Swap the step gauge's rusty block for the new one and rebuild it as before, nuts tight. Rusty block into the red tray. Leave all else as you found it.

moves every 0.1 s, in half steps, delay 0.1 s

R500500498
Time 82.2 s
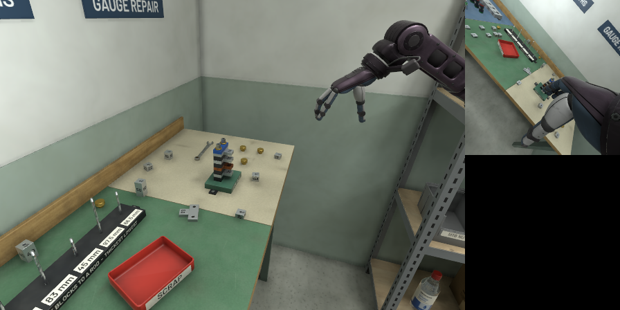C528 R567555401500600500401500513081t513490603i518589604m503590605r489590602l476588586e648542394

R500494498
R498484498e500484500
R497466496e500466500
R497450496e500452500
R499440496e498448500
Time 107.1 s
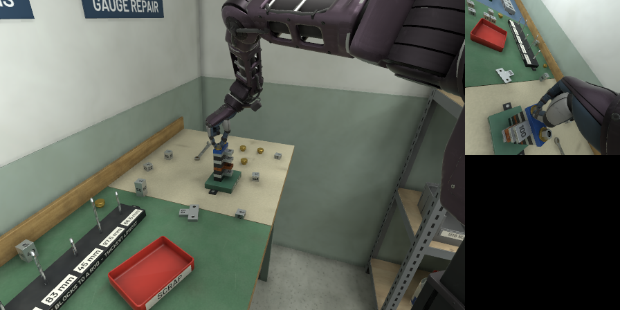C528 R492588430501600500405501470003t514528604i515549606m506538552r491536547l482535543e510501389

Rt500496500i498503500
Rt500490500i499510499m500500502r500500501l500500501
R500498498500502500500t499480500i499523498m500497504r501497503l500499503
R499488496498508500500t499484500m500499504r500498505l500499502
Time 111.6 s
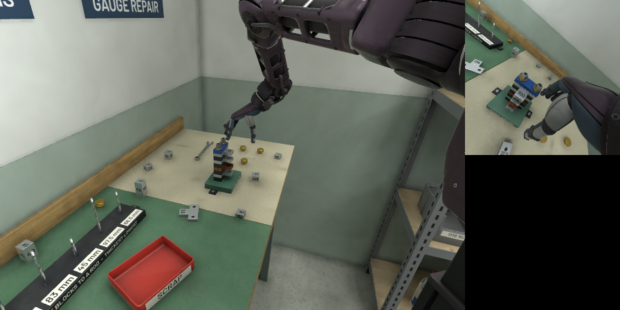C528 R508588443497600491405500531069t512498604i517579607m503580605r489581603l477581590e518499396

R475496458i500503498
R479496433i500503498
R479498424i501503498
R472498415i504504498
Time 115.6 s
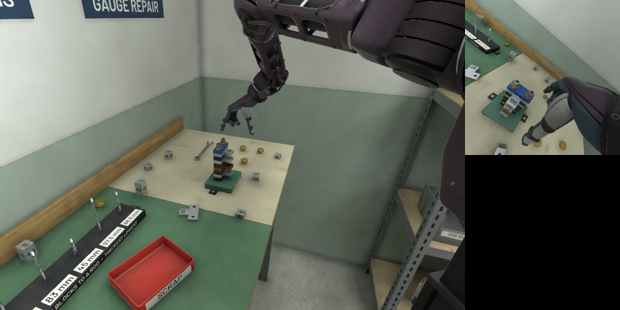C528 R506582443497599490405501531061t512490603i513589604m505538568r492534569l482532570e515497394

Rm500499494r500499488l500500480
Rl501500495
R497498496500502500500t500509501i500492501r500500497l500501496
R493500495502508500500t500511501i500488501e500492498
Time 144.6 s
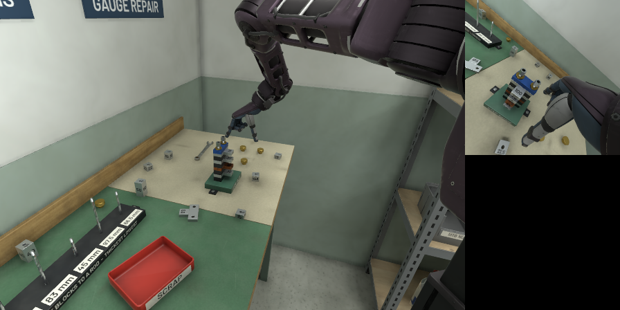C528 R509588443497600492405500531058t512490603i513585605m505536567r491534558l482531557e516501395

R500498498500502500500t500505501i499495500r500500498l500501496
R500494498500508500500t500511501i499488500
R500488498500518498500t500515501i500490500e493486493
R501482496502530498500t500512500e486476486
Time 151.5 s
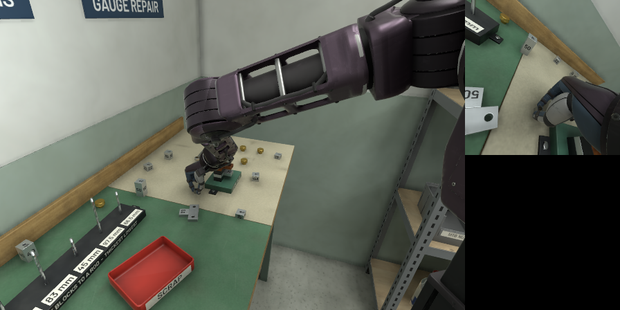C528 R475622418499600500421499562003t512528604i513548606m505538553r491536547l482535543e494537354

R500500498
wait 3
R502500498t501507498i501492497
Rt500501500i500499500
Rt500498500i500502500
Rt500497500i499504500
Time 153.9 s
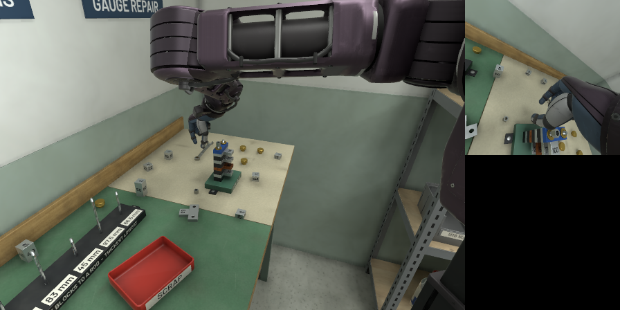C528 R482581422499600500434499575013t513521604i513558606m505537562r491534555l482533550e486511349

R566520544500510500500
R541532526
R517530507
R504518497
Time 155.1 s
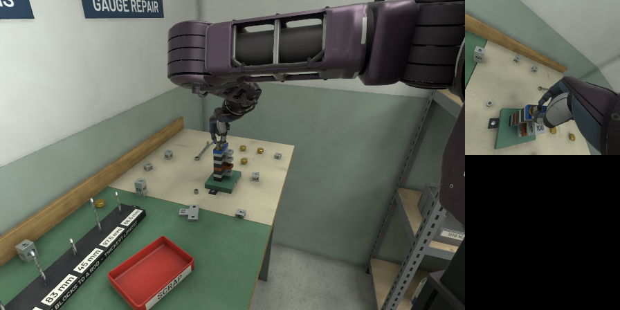C528 R492587430500600500438500579007t513526604i513554605m505537563r491534555l482533550e488517356

Rt500504500i500496500
Rt500502500i500495500
Rt500499500i500495500
Rt500503499i500498499
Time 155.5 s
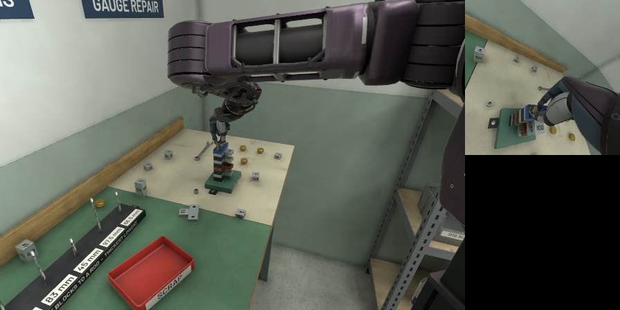C528 R492587430500600500438500579004t513527605i513550606m505537563r491534555l482533550e488517356

Rt501509497i501494497m500500498r500500499l500500499
Rt501514495i501491496m500500497r500500497l501500498
Rt501514496i502490496
R502498498500498500500t501512496m500500497l501500498
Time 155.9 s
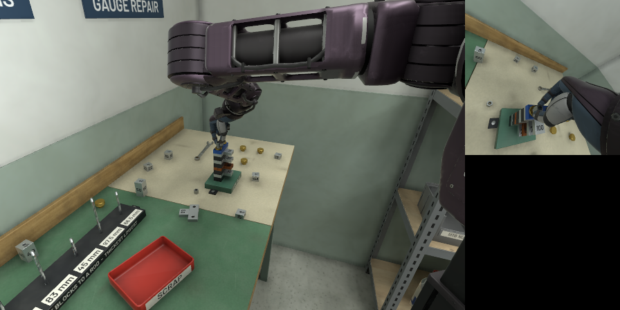C528 R492587430500600500438500579002t513529604i513550605m505537560r491534553l482533549e488517356

R500498498500478500500m500500497r500500498l501500498
R500498498500452500500r500500498e513512530
R502498498500432500500m500500497r500500498l500500498e521500553
R502498500500428500500e525474567
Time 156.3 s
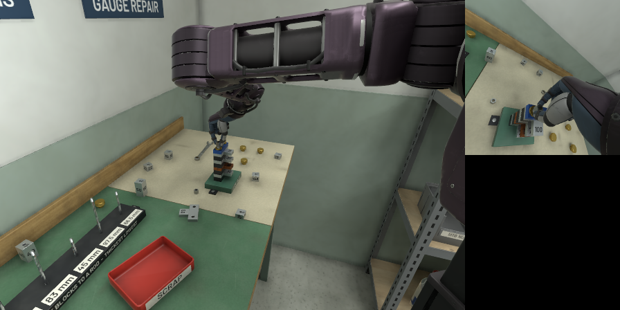C528 R492587430500600500421500561002t512529604i514550605m506537557r492534551l483533546e490518361

R502490500500448500500m500500497r500500498l500500498e522466559
R502480498e511464533
R499462496500500500500e499460504
R497450494500510500500t502511497m500501498r500501498l500501499
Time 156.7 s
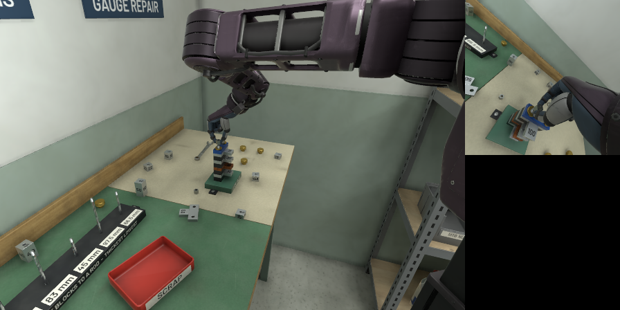C528 R492585430500600500409500541002t513529604i514550605m506537554r492534549l482533545e493513367

R481450493500514500500
R458462489500516500500
R424480482500520500500
R403494475500520500500r500501499l500501499
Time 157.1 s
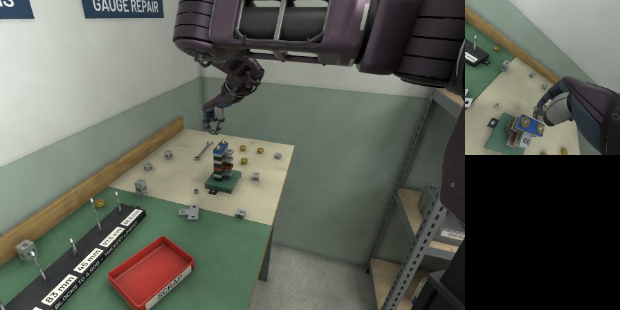C528 R485576428500600500414500551002t513529604i514550605m506538553r492535548l482534544e489505361

R398520472500520500500e482506452
R411546476500518500500
R439576484500514502500
R464598490
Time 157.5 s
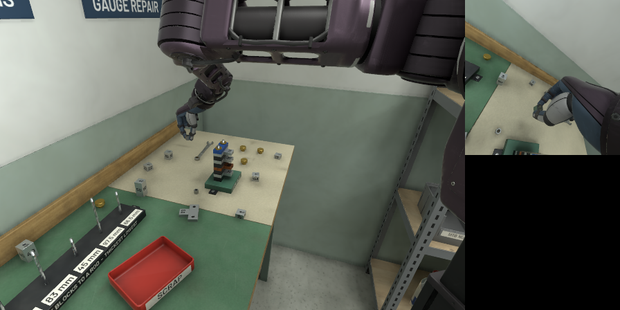C528 R467584424500600499421501561002t513529604i514550605m506538553r492535547l482535543e487509353

R487612496e514582512
R498614498e520584523
R504612499e527592518
R504610497e535608506
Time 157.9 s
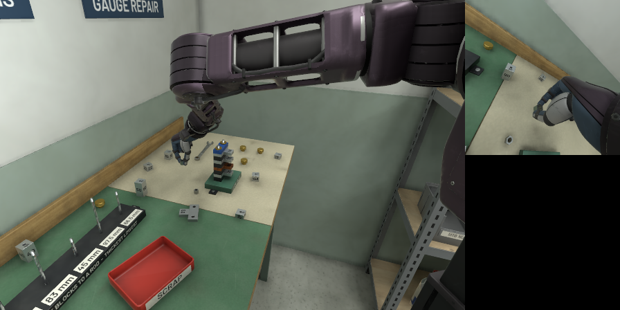C528 R465606424500600500421500562002t513529604i514550605m506538553r492535547l482535543e490525356

R504594497e540604499
R504576497e540588499
R502548498
R501528496
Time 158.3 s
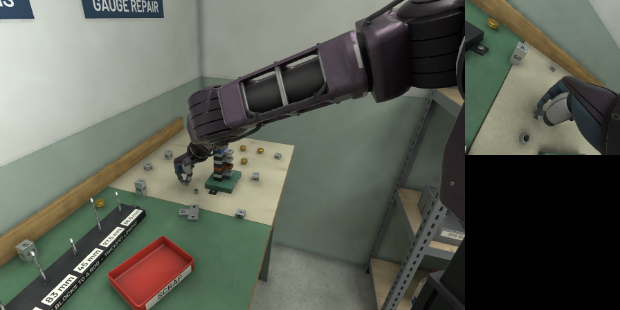C528 R466621424500600499421500561002t513529604i514550605m506538553r492535547l482535543e497542356

R502512498
hold
hold
hold
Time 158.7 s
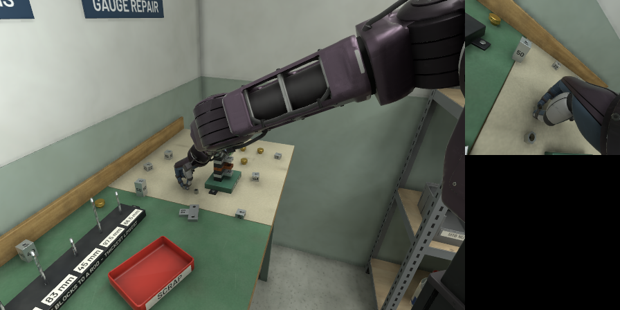C528 R466622424499600500421500562002t513530604i514550605m506538553r492535547l482535543e498543357

R500500500t501507498i501493498
Rt500501500i500499500
Rt500498500i500502500
R502500498t500496500i500504500
Rt500491500i500508500m500500501r500500501l500500501
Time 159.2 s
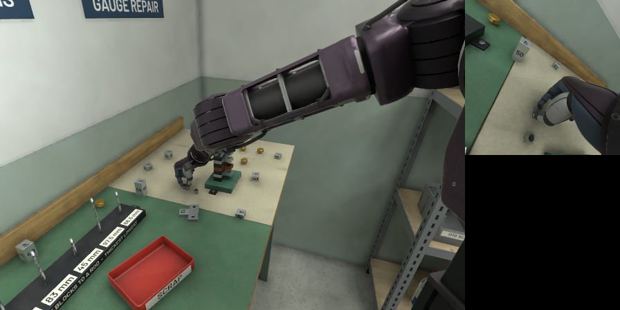C528 R466622424499600500421500562004t514528604i514552605m506538553r492535547l482535543e498543357

R502496498t499482500i499516500m500499505r500498503l500499503
R502476498t499481500i499518500r500499505
R502452498t499484499i499516499m500500505l501498504
R502426498t500497500i500502500m500500505r500500502l500500503
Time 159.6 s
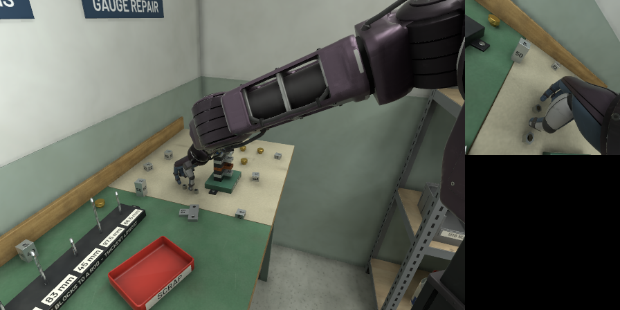C528 R466619424500600500421500561030t513510604i513570605m506537558r492534551l482534546e496541355

R506414499t500503500i500496500r500500502
R523410506500492500500i500494501m500499503l500500501e475444498
R543412515500486498500r500500502l500500501
R561412524500478500500r500500502
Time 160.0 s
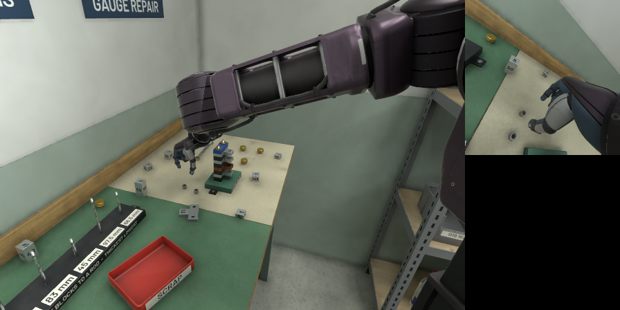C528 R469603425500600500419500558026t513513604i513566605m506536562r492534553l482533548e491531354

R569412527500476500500l500500501
R576410528500474500500l501499501e504452548
R575410526500474500500r500500501e506426562
R571416525500476500500e512406571
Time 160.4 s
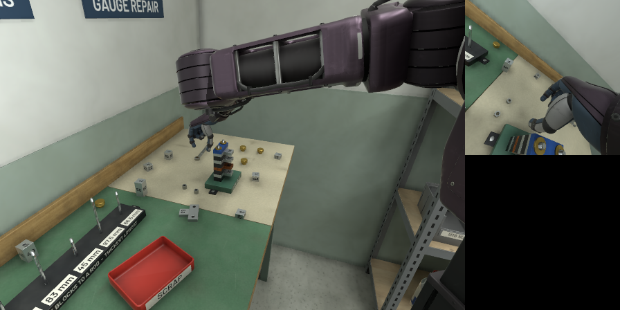C528 R482586431500600500410500544025t513513604i513565605m506536562r492534555l482533550e491522361

R567428523500476500500e520404570
R554456518498482498500e524434559
R541488514498486498500e527466550
R521526507e523488539
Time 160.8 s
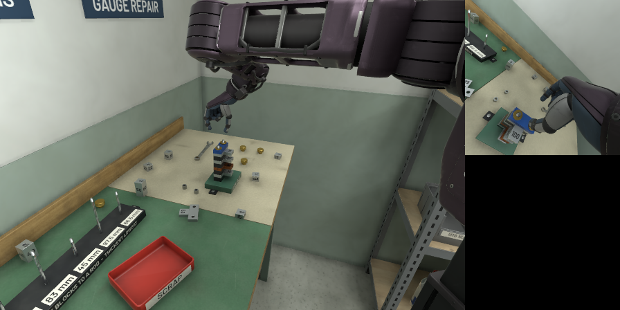C528 R492577434500600500406500533025t513513604i513565605m506536562r492534555l482533550e494509370

R509554503e525492539
R500562498e522500533
R500552498e518506525
R499544496
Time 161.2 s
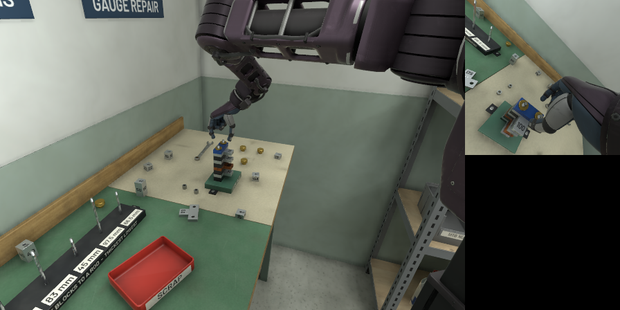C528 R494587435500600499405500531025t513513604i513565605m506536562r492534555l482533550e499508378

R502536498
R502524498
hold
hold
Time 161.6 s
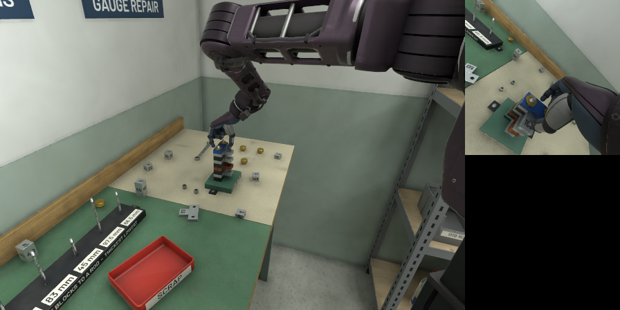C528 R494592435500600499405500531025t513513604i513565605m506536562r492534555l482533550e500511379

hold
Rt500505500i500495500
hold
Ri500495500
Rt500504500i500494500
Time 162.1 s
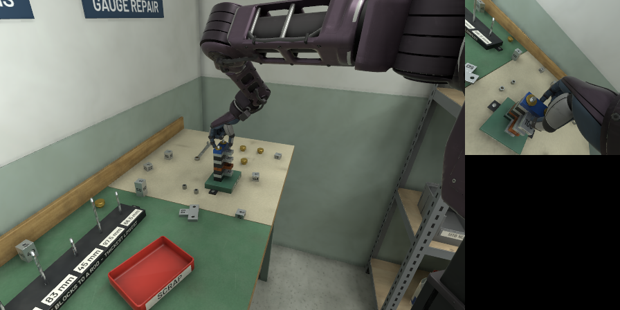C528 R494592435500600500405500531018t513517604i513561606m506536562r492534555l482533550e500511379

Ri500494500
Rt500503500i500494500
Rt500503500i500499499
Rt500504500
Rt500501500i501495499
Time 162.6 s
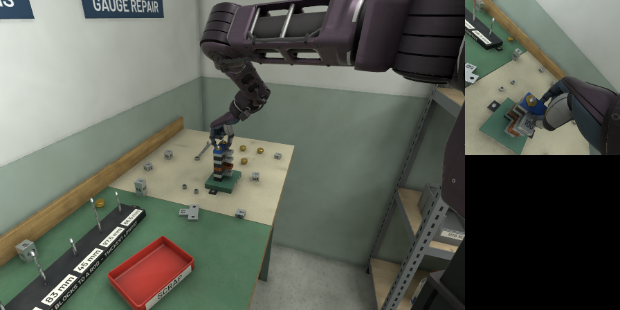C528 R494592435500600500405500531013t513521604i513558605m506536562r492534555l482533550e500511379

Rt500506499i501489498m500500499r500500499l500500499
Rt501511497i502483496m500500497r500500497l500500498
Rt501514496i502483495
R502496498t501514496m500500497l501500498
R502486498m500500497r500500498l501501498
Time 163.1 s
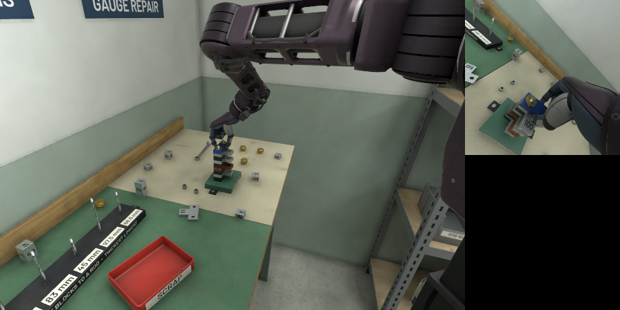C528 R494592435500600500405500531012t513521604i513555605m506536559r492534553l482533548e500511379

R502472498t501514496i503484495r500500498
R502454498m500500497r500500498l500500498
R503442495
R509450492500508502500m500500497r500500498l500500498e502446502
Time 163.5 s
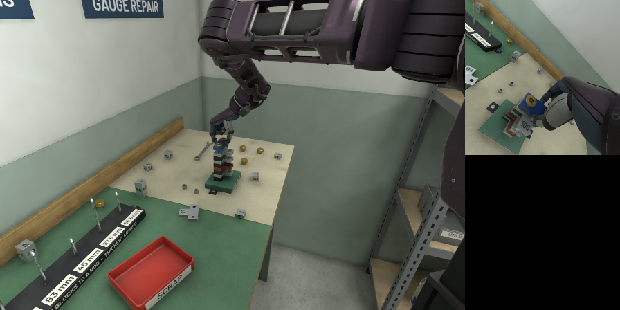C528 R494587435500600500405501531011t513522604i513555605m506536556r492534551l483533546e498507377

R516468489500516502500e502452500
R528492483500528500500e499464494
R535504480500536498500m500501499r500501498l500501499
R537514476500542500500e487500480
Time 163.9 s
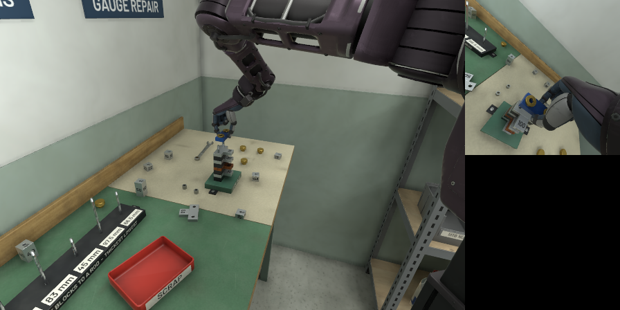C528 R497582433500600500410500543012t513521604i514555605m506536554r492534549l482533544e498499376

R539516475500544500500e484508476
R540516475500544500500
R540516475500544498500r499501499l500501499
R540514475500544500500
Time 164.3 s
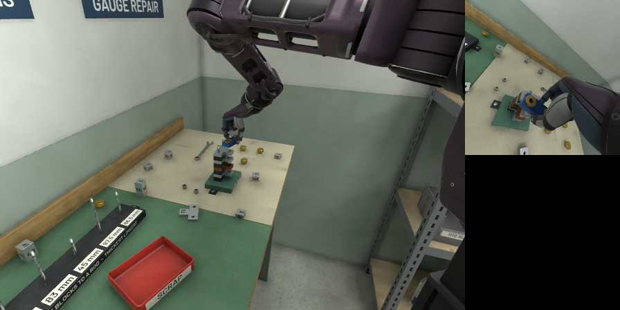C528 R504585429500600500426500567012t513521604i514555605m506537553r492535548l482534544e495500372

R540516475500544500500
R540524475502544500500
R539536477500542500500
R533562480500536498500e498540502
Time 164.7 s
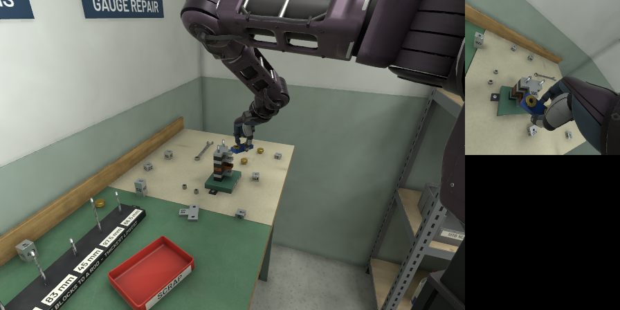C528 R512589425500600500448499585012t513521604i514555605m506537553r491535547l482535543e493503369

R526584486500528500500
R514608490500516500500
R505614495
R502604498e512608484
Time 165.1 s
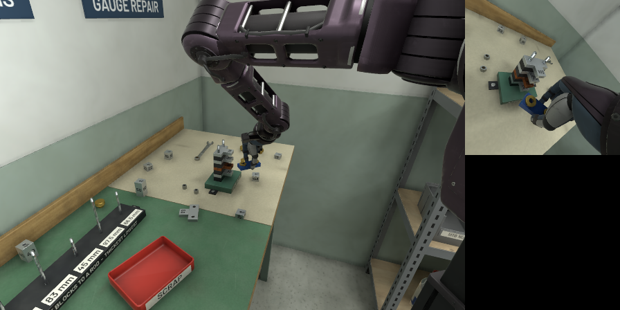C528 R516606422500600500462500593012t513521604i514554605m506537553r491535547l482535543e494518370

R502582498e508602464
R501554496t502515496r500501500e506580463
R501532496e506548477
Re505522491
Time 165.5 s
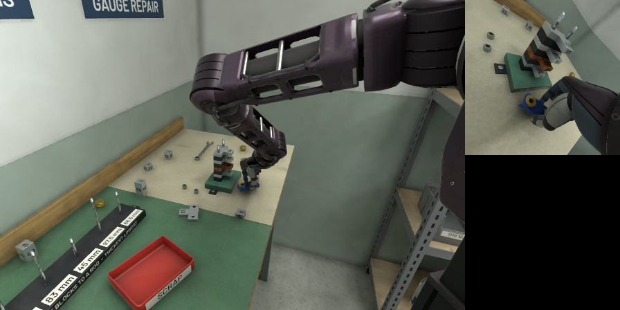C528 R516621422500600500462500593012t513521604i514554605m506537553r491536547l482535543e496533364

hold
hold
R500498498
hold
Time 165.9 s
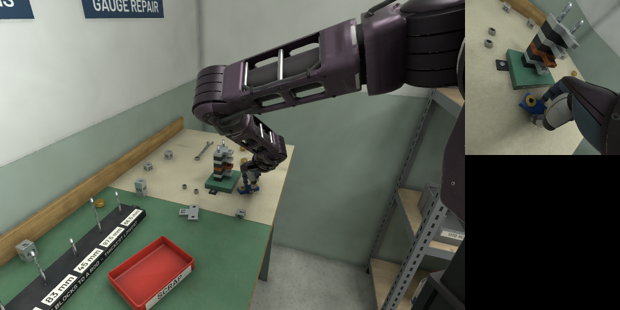C528 R516622422500600500462500593012t513521604i514554605m506537553r491536547l482535543e496534363

hold
hold
R500498500
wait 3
R500500498t502511497i501489497
Rt500504499i500496499e501510492
Rt500499500i500501500
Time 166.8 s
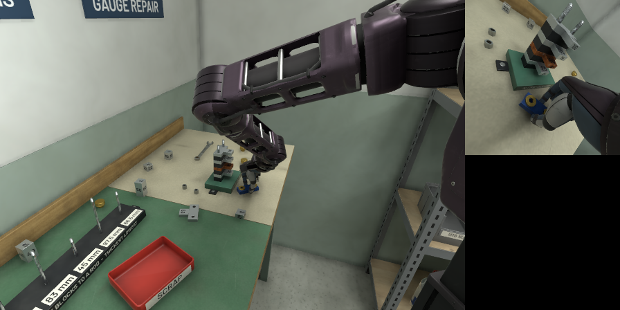C528 R516622422500600500462500593012t514521604i513555605m506537553r491536547l482535543e496534363

Rt499497500i500503500
Rt500495500i501505500
R502496500t499483500i500518500m500499504r500498502l500499503
R502476500t500476500i500526500m500500505r500498503e493492493
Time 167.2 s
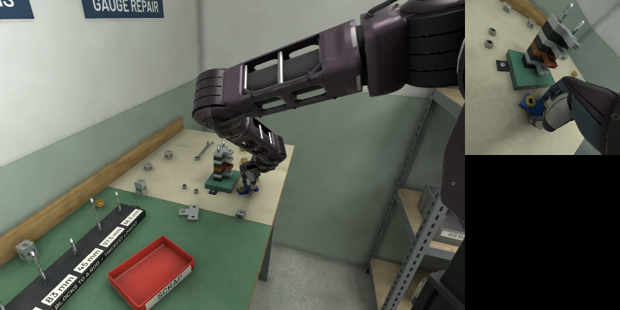C528 R516622422500600500462500593022t513515604i514562606m506537554r491536547l482535543e496535362

R502456500500504502500t499481500m500500506r500498506l501498505e485482484
R498444500501510506500i500511499m499500505l500500503e483478483
R492444503500518512500m499500504e487470494
R489448508499524518500r500500502l500500501e489458508
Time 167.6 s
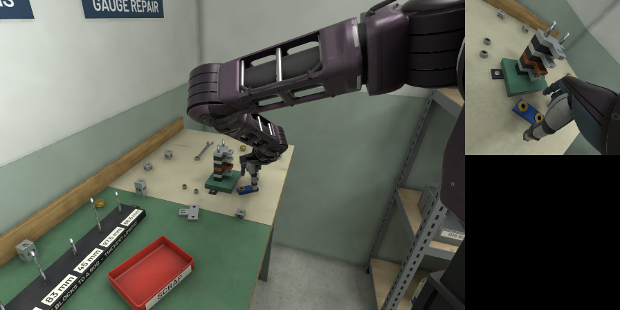C528 R515613423496600500467498595052t512496604i513583606m505537561r492534553l482534548e493531360

R490450512500530522500m500500502r500500502l500500501e491446518
R490452514500534524500i499500500
R488452512500534524500l500500501
R487450510498534525500r500500501
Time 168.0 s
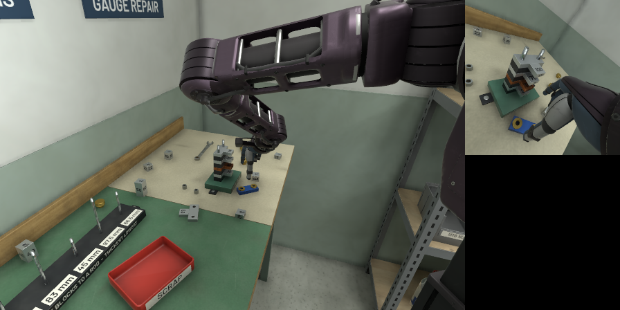C528 R512604426481598502488496599052t512495604i513583605m505537562r492534555l481534549e492521363

R487452510498532525500
R488452512500532524500
R488452512500534524500
R486452510500534524500
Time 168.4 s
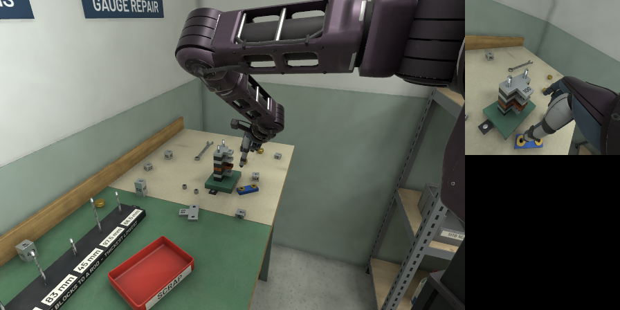C528 R509595428467594507510496599052t512495604i512583605m505537562r492534556l482534549e491511365

R484454511500532522500
R470466513499526518500e503454504
R456482517498520514500e503468504
R444506519500512510500e500492500
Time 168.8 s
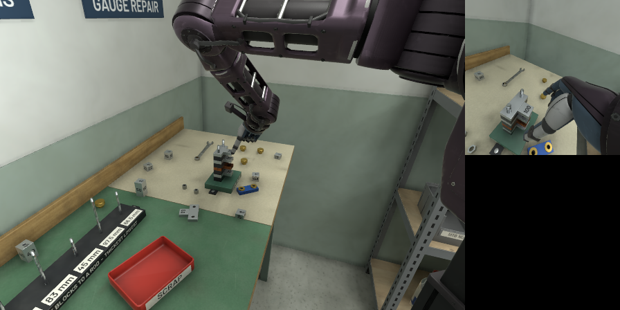C528 R504588431457589513529500596052t512495604i512583605m505537562r492534556l482534549e491502365

R444524517e497518496
R459536511e498534498
R482536503
R498522498
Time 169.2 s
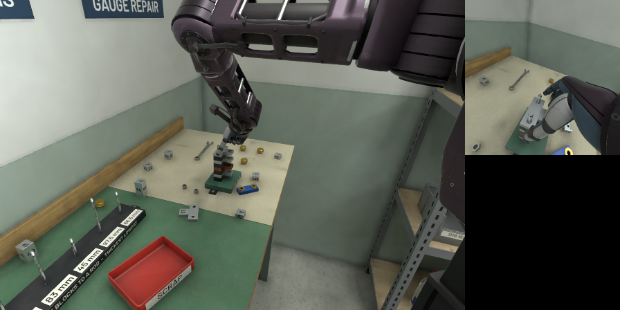C528 R495594434456588514531500595052t512495604i512583605m505537562r492534556l482534549e491507365

R504510497
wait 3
Rt500505500i500496500l501499501
hold
Rt500505500i500496500
Rt500504500i500497500
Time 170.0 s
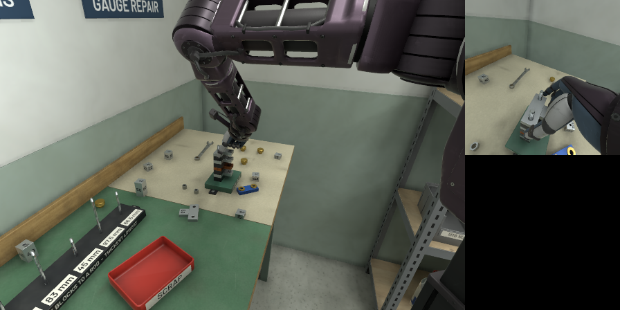C528 R496595434456588514531500595044t512501605i512578606m505537562r492534556l482533550e491508365

Rt500505500i500496500
hold
Rt500499500i500497500
Rt500499500i500496500
Rt500503500i500498500
Rt501510500i501493500m500500498r500500498l500500499
Rt501516500i501487500m500500497l500500498
Rt501516500i501486500r500500497
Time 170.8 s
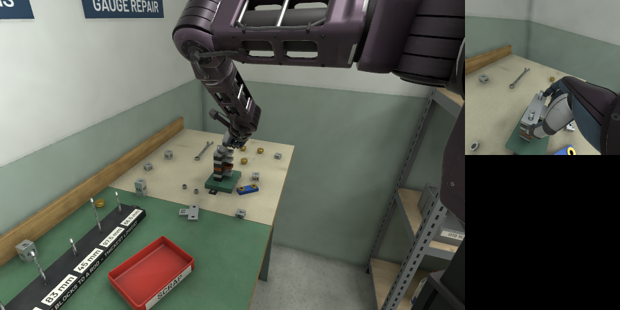C528 R496595434456588514531500595039t513504604i513574606m505537561r492534554l482533549e491508365

R502492498t501517499i501484499m500500497l501500498
R502482500m500500497r500500498l501500498
R500464500t501516499r500500498
R502444498i501485499m500500497r500500498l500500498
